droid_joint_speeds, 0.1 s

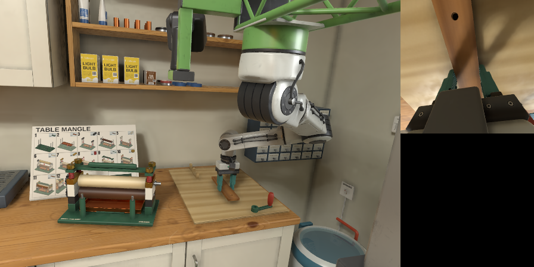R joints 64 74 -116 114 64 -75 56, 766 -89 932, 0 0 -100, 3 -100 0, 49. Torso joints 575. Base. Camera -210 300 1423, 94 -25 -23, -24 -97 6

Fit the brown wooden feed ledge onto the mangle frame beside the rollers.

[-0.01, 0.16, 0.19, 0.36, 0.15, -0.20, 0.07, 0.59, 0.000, 0.000, 0.000, 0.00]
